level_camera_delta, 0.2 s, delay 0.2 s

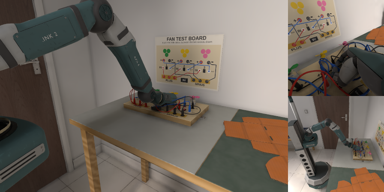R 111 324 881, -3 57 82, 100 0 3, 0, tips 18 37 106, 19 56 108, 6 45 63. Base. Camera 364, -1 31 95, 100 3 0

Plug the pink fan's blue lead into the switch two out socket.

R499497489498499498500t501514492i503486491m500500501 B500500500
